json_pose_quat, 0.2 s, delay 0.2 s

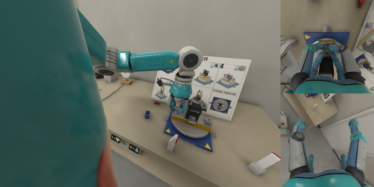R 329 -370 432, 57 50 -66, 73 -67 13, 126, tips 0 -73 123, 72 0 123, 0 72 123, -72 0 123. L 423 270 86, 1 -2 -100, 21 98 -2, 20, tips 0 12 123, 14 0 122, 0 -20 123, -19 0 123. Base. Head 60 33. Camera 121 77 369, 42 72 -54, 86 -51 0
{"right": {"position": [0.329, -0.370, 0.432], "rotation": [0.111, -0.821, -0.393, -0.398], "gripper": 0.126, "thumb": [0.000, -0.073, 0.123], "index": [0.072, 0.000, 0.123], "middle": [0.000, 0.072, 0.123], "ring": [-0.072, 0.000, 0.123]}, "left": {"position": [0.423, 0.270, 0.086], "rotation": [0.007, 0.108, 0.994, -0.009], "gripper": 0.020, "thumb": [0.000, 0.012, 0.123], "index": [0.014, 0.000, 0.122], "middle": [0.000, -0.020, 0.123], "ring": [-0.019, 0.000, 0.123]}, "base": [0.000, 0.000, 0.000], "head": [1.041, 0.574]}

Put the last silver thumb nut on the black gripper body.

{"left": {"position": [0.422, 0.269, 0.085], "gripper": 0.005, "thumb": [0.000, -0.002, 0.114], "index": [-0.006, -0.001, 0.110], "middle": [-0.002, 0.004, 0.110], "ring": [0.003, -0.001, 0.111]}, "head": [1.038, 0.574]}
